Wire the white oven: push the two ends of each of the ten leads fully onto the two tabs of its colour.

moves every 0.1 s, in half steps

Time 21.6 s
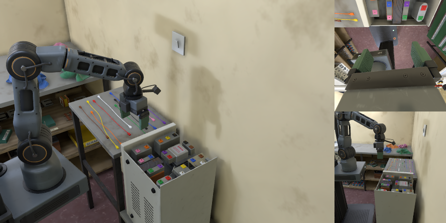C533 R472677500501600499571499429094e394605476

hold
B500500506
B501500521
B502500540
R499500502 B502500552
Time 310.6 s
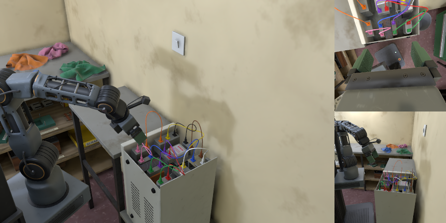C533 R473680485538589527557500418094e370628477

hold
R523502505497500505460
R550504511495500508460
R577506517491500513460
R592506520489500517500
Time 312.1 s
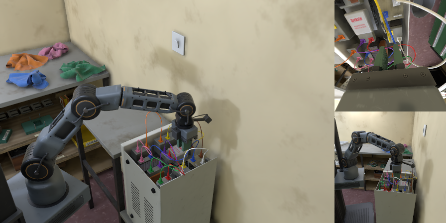C533 R519707495503600503557500418018e435645483

R498580499
R498556499
R500528500
R500510500
hold
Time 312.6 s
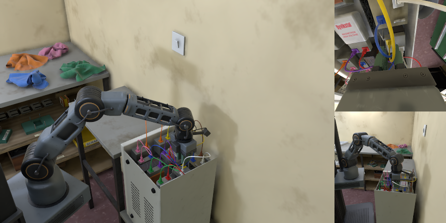C533 R519720495503600503557500418018e437647483

hold
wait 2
R499512502
R499524502
R499528502
R500522500
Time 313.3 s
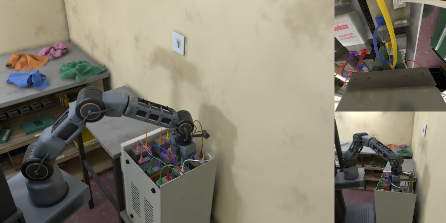C533 R519724495503600503557500418018e437648483

R500516500
R500514500
R500510500
R500504500
hold
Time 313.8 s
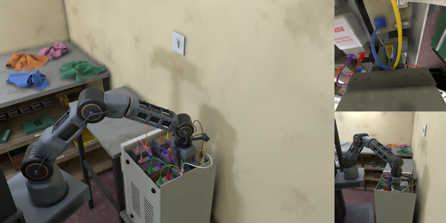C533 R519727495503600503557500418018e438649483

R500500500497500501482
R500500500
R500500500500500500500
hold
hold
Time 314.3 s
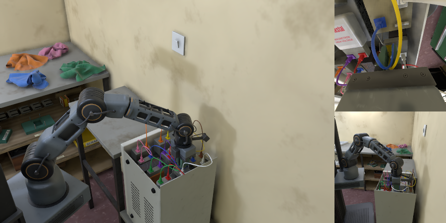C533 R519727495503600502557500418009e438649483

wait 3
R500506500
R502512501
R502518501
R502524501
R502528501
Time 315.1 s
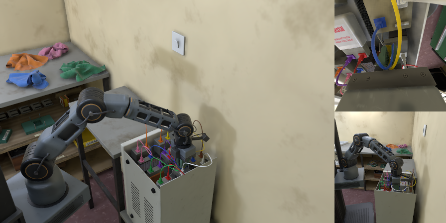C533 R519727495504600502557499418009e438649483

R502534501
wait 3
R500530500
hold
hold
R500524500
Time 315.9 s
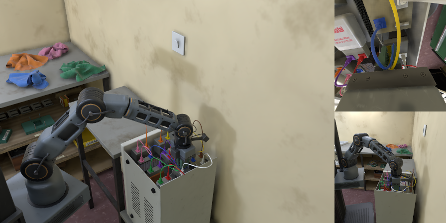C533 R519727495505600502557499418009e438649483

R500518500
R500510500
R500502500499500502510
R500500500499500502509
hold
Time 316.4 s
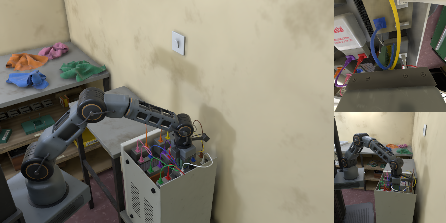C533 R519727495504600502557499418009e438649483

hold
hold
hold
R500498500
R500486500
R500470500
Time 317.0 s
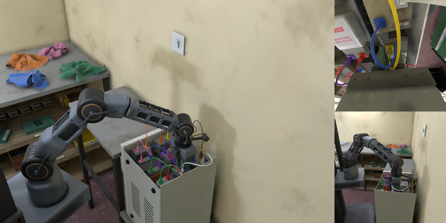C533 R519726495503600502557500418018e438649483

R500460500
R502462501
R500476500
R500490500
hold
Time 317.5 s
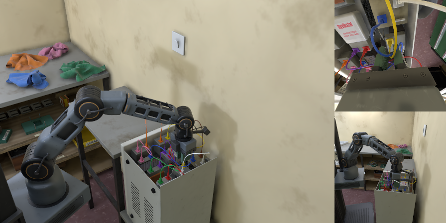C533 R519719495503600502557499418018e436647483

hold
hold
hold
R500478500
R500452500
R500424500
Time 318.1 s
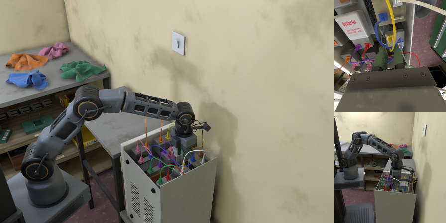C533 R519712495503600502557499418018e435646483

R502406501501500498500
R500392500506500494500
R492388497509500489540
R468400491514500483540
R441420485514500478540
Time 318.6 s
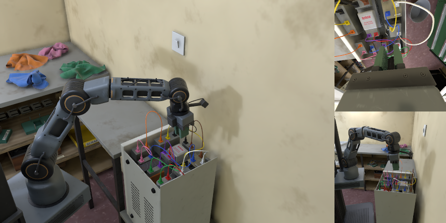C533 R514685494513599509557500418018e426639481

R413452479514500478540
R398480476515500481540
R389494475514502483540
R389494475513500484540
R396496477511500483540
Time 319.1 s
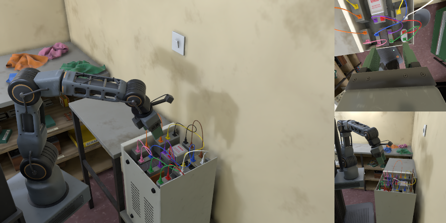C533 R487680488531593521557500418062e391627476

R409498479510500485537
R429498485508500491500
R450498489506500494500
R474500495
R491500499
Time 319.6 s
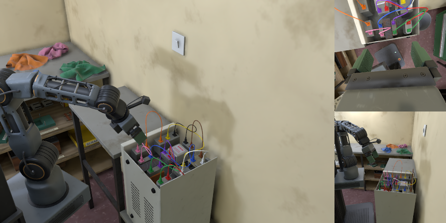C533 R473680485538589526557500418094e370628477

hold
R503500499500500500500
R500500500
hold
hold
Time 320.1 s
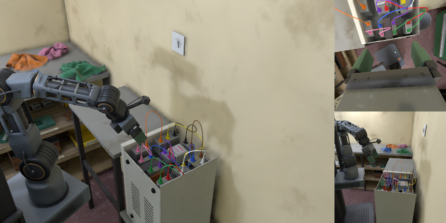C533 R473680485538589526557500418094e370628477

hold
hold
hold
hold
hold
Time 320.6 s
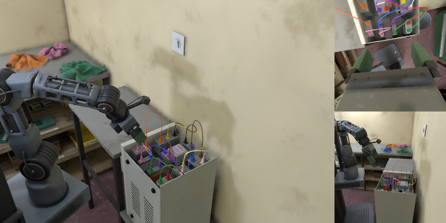C533 R473680485538589526557500418094e370628477

done
